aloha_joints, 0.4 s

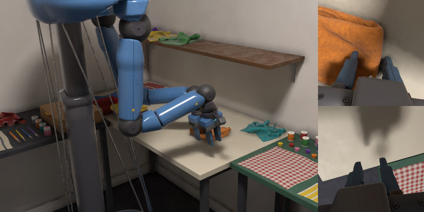R joints 7 -13 124 4 -100 -108, 389 -236 92, 20 5 -98, 95 21 21, 32. L joints -37 9 88 -9 -90 -39, 448 -23 18, 19 4 -98, -95 -25 -19, 46. Torso joints 686. Base. Camera -340 -1443 766, 35 87 -34, 92 -39 -5
[-0.651, 0.149, 1.539, -0.149, -1.565, -0.673, 0.49, 0.119, -0.222, 2.167, 0.074, -1.746, -1.892, 0.34, 0.686, 0.000, 0.000, 0.000]

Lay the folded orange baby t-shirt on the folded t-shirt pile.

[-0.681, 0.119, 1.552, -0.246, -1.477, -0.635, 0.27, 0.118, -0.216, 2.161, 0.074, -1.748, -1.891, 0.34, 0.686, 0.000, 0.000, 0.000]
